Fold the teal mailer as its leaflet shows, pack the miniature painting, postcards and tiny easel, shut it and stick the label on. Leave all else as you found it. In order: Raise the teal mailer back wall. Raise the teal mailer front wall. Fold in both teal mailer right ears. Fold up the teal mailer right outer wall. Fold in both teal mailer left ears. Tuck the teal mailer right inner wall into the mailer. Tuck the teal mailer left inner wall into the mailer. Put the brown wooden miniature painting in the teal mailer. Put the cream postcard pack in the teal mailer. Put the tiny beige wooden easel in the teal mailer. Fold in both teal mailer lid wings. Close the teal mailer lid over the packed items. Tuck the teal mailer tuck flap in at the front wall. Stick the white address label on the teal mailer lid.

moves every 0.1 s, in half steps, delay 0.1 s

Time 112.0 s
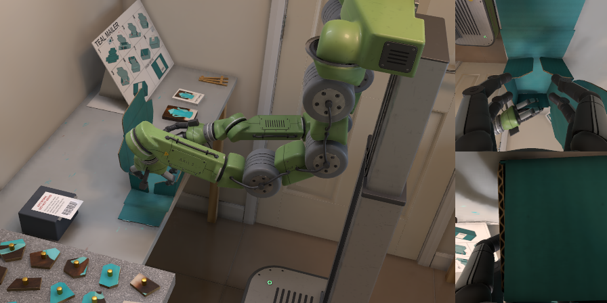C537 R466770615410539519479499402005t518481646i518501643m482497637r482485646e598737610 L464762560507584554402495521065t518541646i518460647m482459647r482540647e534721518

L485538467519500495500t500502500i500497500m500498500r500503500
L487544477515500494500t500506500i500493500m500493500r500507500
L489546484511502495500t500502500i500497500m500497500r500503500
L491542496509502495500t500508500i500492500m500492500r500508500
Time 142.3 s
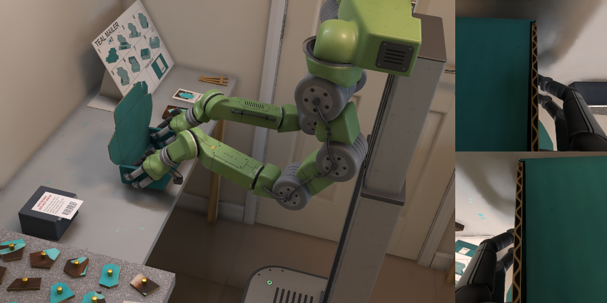C537 R461769618432570521471500404012t518485646i518513646m482513646r482486646e581734609 L446770566434572520471500404013t518511646i518483646m482483645r482511646e557729517

R501464502488500464500t500496501i500506501m500505501r500496501 L498468501490502465500t501505500i500496501m500495501r500505500
R504464501488500466500t500492500i500509500m500509500r500492500 L501464498491502467500t501508500i500492501m500492501r500508500
R509464504491500469500t500496500i500504500m500504500r500496500 L504462493492502473500
R521466523495500476500t500492500i500508500m500508500r500491500 L506464471497502482500t500509500i500490500m500490500r500510500
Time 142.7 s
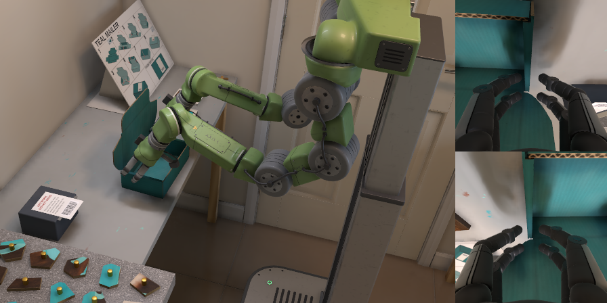C537 R462761618454588514471500404031t518476646i518523646m482523646r482477646e565727610 L446762565455588514470500405032t519522647i518474646m482474646r482521646e543722524

R533470543497500482500t500497500i500503500m500503500r500496500 L504466449501502487500t500504500i500496500m500496500r500505500
R538480560496498485500t500493500i500508500m500508500r500492500 L501470437504502491500t500507500i500492500m500492500r500508500
R534488569496496485500t500497500i500504500m500504500r500497500 L497478437504502491500t500504500i500496500m500496500r500505500
R526496572497496482500t500492500i500508500m500508500r500492500 L492484436505502488500t500507500i500493500m500493500r500508500
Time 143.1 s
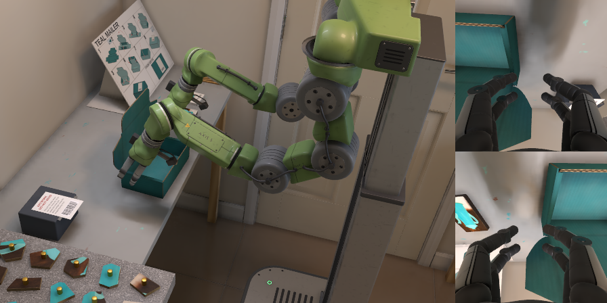C537 R468756628463592511472500404042t518470646i518529646m482529647r482471646e564725612 L447756555461591516469504405045t519528647i518467647m482467646r482528646e542719522

R520500571496498478500t500497500i500503500m500503500r500497500 L488486435504502486500t500504500i500497500m500497500r500504500
R518502572495498476500t500492500i500508500m500508500r500492500 L489490432504502486500t500505500i500496500m500496500r500505500
R518504572494496477500t500497500i500503500m500503500r500497500 L493492429505502488500t500504500i500498500m500498500r500504500
R520508573494496477500t500492500i500508500m500508500r500492500 L497494430504500491500t500504500i500498500m500498500r500505500
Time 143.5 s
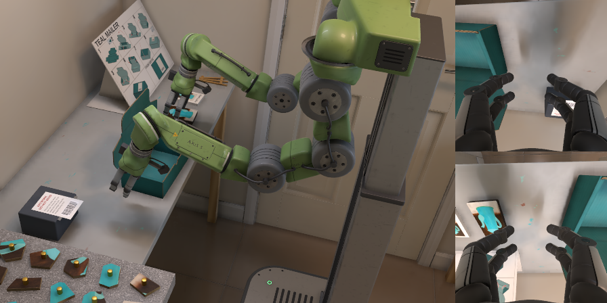C537 R473757643478597506475501403056t518463646i518535646m482535647r482465646e558721618 L445754540471593521468511406056t519534647i518463647m482462646r482534646e538716518

R521510575495496476500t500497500i500503500m500503500r500497500 L499494436502500493500i500499500m500500501
R520510580497496480500t500493500i500508500m500508500r500492500 L499496461i500501500
R518510580495498483500t500498500i500503500m500503500r500497500 L500498484i500501500m500501500
R516508572496498487500t500493500i500508500m500508500r500492500
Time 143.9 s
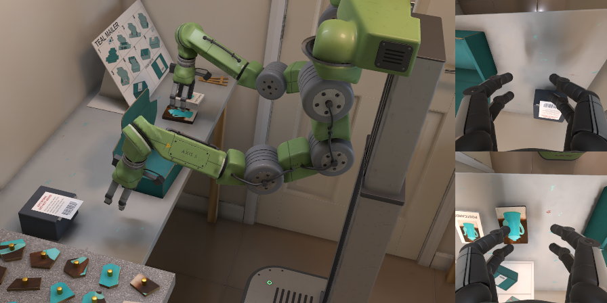C537 R478759662496600501478500402070t518457646i518542646m482542647r482458646e549714629 L444753529474594523468514406059t519537647i518462647m482462647r482538646e535714515

R512506557498498492500t500489500i500511500m500511500r500489500
R506502529501500496500t500485500i500515500m500515500r500485500
R504500507t500490500
hold
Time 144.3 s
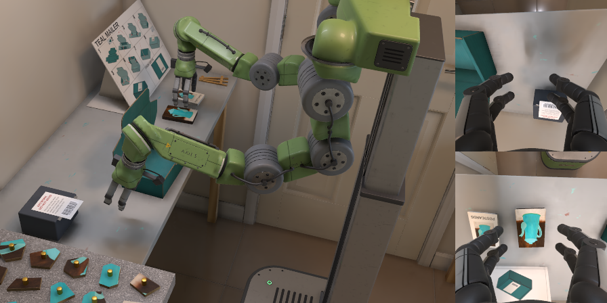C537 R479761670500600500479500402094t518444646i518554647m482554647r482446647e546712633 L444753530474594522468514406059t519537647i518462647m482463647r482538646e535714515

hold
hold
hold
L504496499
R499500498
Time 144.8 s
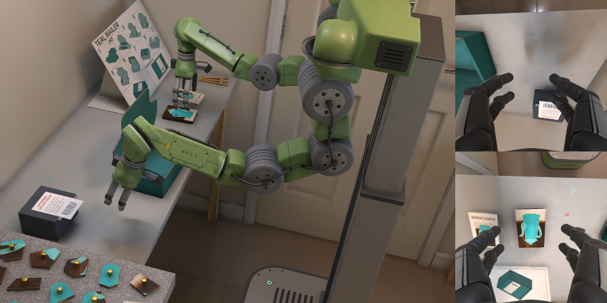C537 R479761670500600500478500402100t518442646i518558647m482558647r482442647e546712633 L444753529474594522468514406059t519537647i518462647m482463647r482538646e535714515

L504496499
R501498498
hold
L502500499
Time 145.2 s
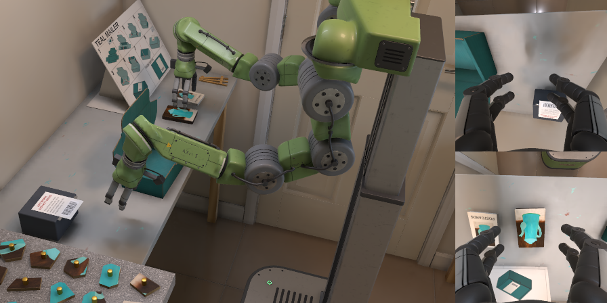C537 R479761670500600500478500402100t518442646i518558647m482558647r482442647e546712633 L444753529474594522469514406059t519537647i518462647m482463647r482538646e535714515

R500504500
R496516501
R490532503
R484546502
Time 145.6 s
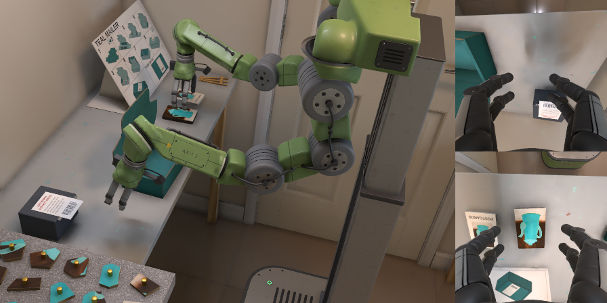C537 R478765670500600500478500402100t518442646i518558647m482558647r482442647e545712634 L444753529474594522469514406059t519537647i518462647m482463647r482538646e535714515

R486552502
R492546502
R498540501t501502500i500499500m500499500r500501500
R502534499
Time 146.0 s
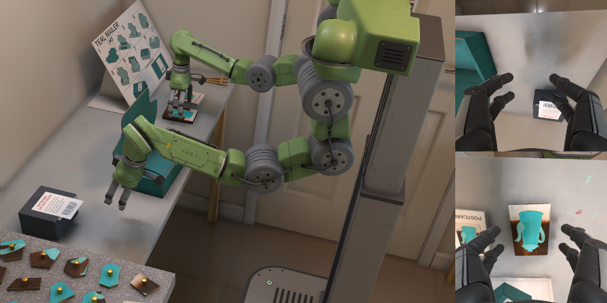C537 R475774671501600500478500402100t518442646i518558647m482558647r482442647e543714634 L444753529474594522469514406059t519537647i518462647m482463647r482538646e535714515

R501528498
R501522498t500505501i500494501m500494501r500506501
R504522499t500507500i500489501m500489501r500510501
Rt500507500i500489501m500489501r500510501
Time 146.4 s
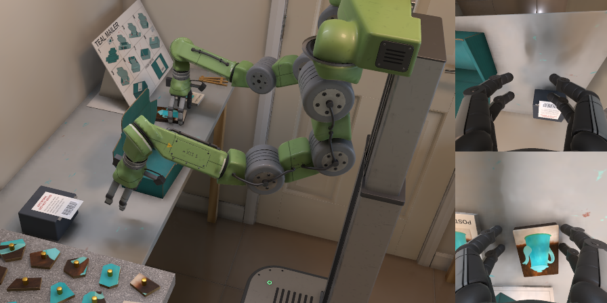C537 R476780670500600500478500402093t519446647i518555647m482556647r482445647e543715634 L445753529474594522469514406059t519537647i518462647m482463647r482538646e535714515

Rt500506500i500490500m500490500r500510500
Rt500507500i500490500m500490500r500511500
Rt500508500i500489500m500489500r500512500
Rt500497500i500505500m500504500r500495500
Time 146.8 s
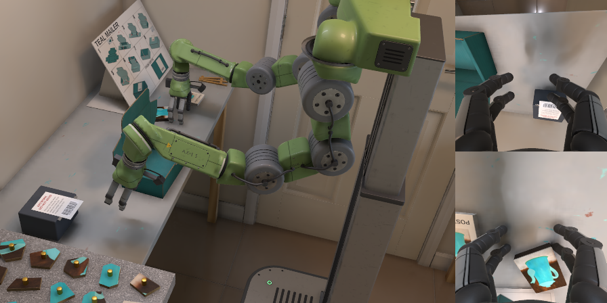C537 R475780671500600500478500402073t519455647i518544647m482544647r482456647e543716634 L444753529474594522469514406059t519537647i518462647m482463647r482538646e535714515

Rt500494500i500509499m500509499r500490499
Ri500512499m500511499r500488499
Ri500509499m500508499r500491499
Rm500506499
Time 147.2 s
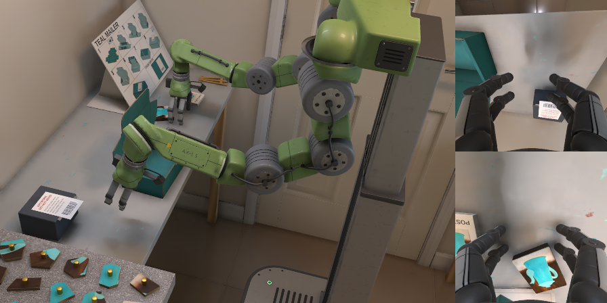C537 R475781671500600500478500402085t519451647i518552646m482551646r482448646e544716634 L444753529474594522469514406059t519537647i518462647m482463647r482538646e535714515

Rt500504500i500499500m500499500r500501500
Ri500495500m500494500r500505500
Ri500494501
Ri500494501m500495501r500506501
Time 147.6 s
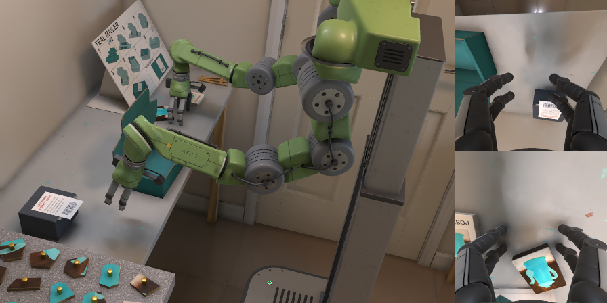C537 R475781671500600500478500402081t519454647i518551646m482550646r482449646e544716634 L444753529474594522469514406059t519537647i518462647m482463647r482538646e535714515

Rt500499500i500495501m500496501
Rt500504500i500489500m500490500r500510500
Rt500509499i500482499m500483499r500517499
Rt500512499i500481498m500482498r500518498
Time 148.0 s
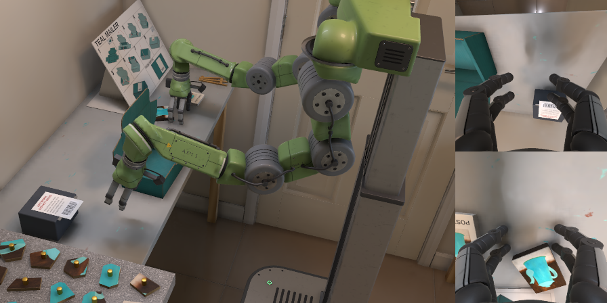C537 R475780671500600500478500402072t519456647i518544647m482542647r482457647e544716634 L444753529474594522469514406059t519537647i518462647m482463647r482538646e535714515

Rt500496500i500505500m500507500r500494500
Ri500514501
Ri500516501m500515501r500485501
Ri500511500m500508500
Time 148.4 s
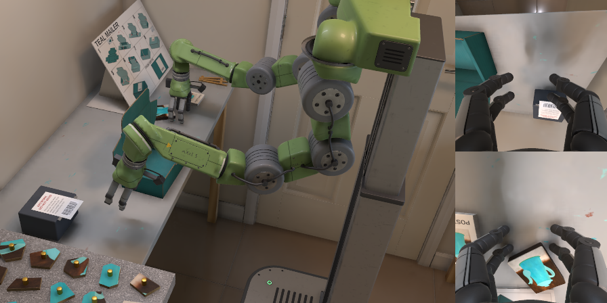C537 R475780671500600500478500402071t519456647i518542647m482542647r482457647e544716634 L444753529474594522469514406059t519537647i518462647m482463647r482538646e535714515

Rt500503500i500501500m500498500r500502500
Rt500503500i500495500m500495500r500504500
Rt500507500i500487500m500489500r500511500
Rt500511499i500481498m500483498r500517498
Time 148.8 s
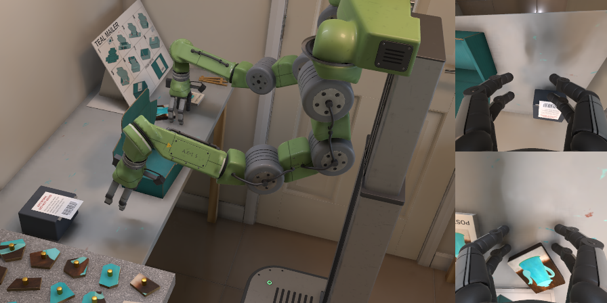C537 R475780671500600500478500402072t519457647i518545647m482543647r482456647e544716634 L444753529474594522469514406059t519537647i518462647m482463647r482538646e535714515

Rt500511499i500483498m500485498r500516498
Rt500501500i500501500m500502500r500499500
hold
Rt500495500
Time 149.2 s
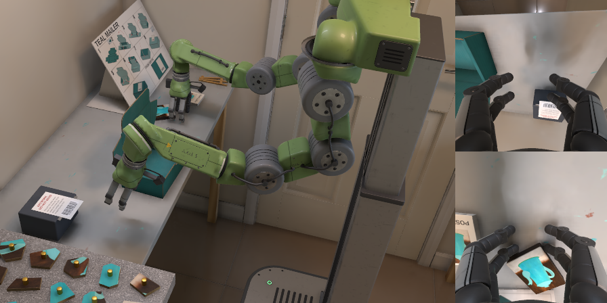C537 R475781671500600500478500402051t519466646i518532646m482532646r482468646e544716634 L444753529474594522469514406059t519537647i518462647m482463647r482538646e535714515

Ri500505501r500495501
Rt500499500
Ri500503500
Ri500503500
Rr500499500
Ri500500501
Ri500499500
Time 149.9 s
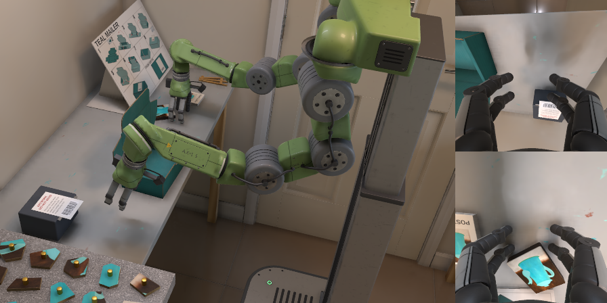C537 R475780671500600500478500402061t519462646i518539647m482538646r482461647e544716634 L444753529474594522469514406059t519537647i518462647m482463647r482538646e535714515

Rt500497500i500501500m500503500r500496500
R502488499i500503500r500497500
R502476499i500502500
R498470501t500494500i500506500m500506500r500494500
R496472501500498500500t500498500i500502500m500502500r500498500
R484480502499486502500t500493500i500506500m500507500r500494500
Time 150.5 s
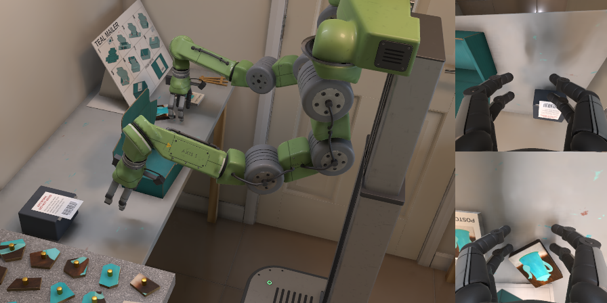C537 R475777671500600500478500402068t519458646i518542647m482541646r482458647e543715634 L444753529474594522469514406059t519537647i518462647m482463647r482538646e535714515

R469490502497474505500t500498500i500502500m500502500r500498500
R462494504498468507500t500493500i500507500m500507500r500493500
R459494503500464508500t500499500i500502500m500502500r500498500
R459494503500462508500t500494500i500507500m500507500r500493500
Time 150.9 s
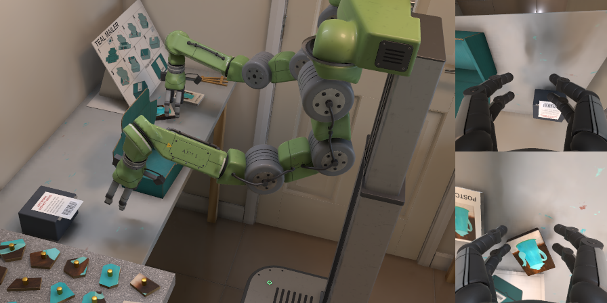C537 R469774671497600498495498400078t519453646i518547647m482546646r482453647e539712636 L444753529474594522469514406059t519537647i518462647m482463647r482538646e535714515

R459494503500462508500t500499500i500502500m500502500r500498500
R461494503501466510500t500493500i500507500m500507500r500493500
R468498503502470508500t500499500i500501500m500501500r500499500
R480504502502482506500t500494500i500506500m500506500r500495500
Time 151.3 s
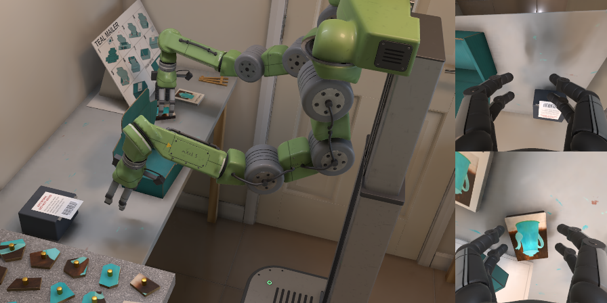C537 R460773672492600497523499403087t519448646i518552647m482551647r482448647e533707638 L444753529474594522469514406059t519537647i518462647m482463647r482538646e535714515

R491512498t500499500i500501500m500501500r500499500
R498524499i500501500m500502500
R499532498500500500500t500504500i500499500m500498500
R501524498i500499500r500501500
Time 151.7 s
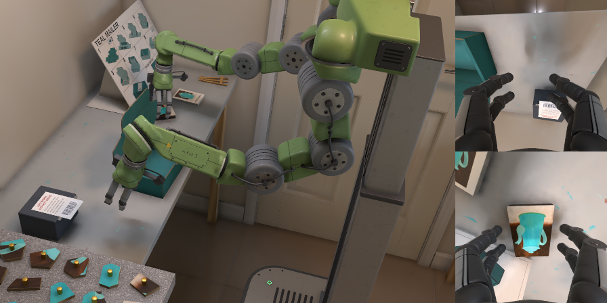C537 R456778672490599497530500405094t519445646i518555647m482555647r482445647e531706640 L444753529474594522469514406059t519537647i518462647m482463647r482538646e535714515

R501510498t500507500i500493500m500492500r500507500
Rt500501500i500497500m500497500r500503500
R502500499t500501500i500495500m500495500r500504500
Rt500506500i500488500m500489500r500510500
